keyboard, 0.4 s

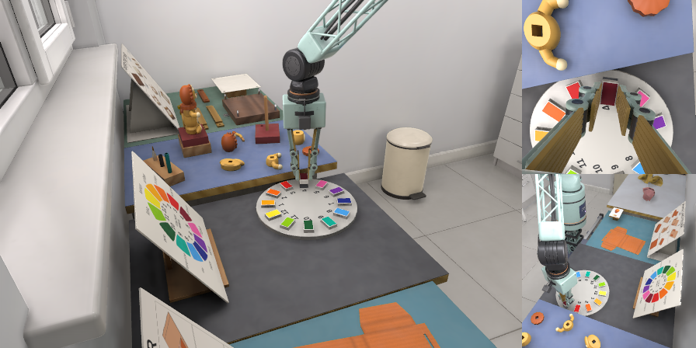R 100 603 1039, 0 100 0, 100 0 -4, 25. Base. Camera 664, -3 50 86, 100 6 0

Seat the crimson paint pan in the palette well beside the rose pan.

> f13 x9
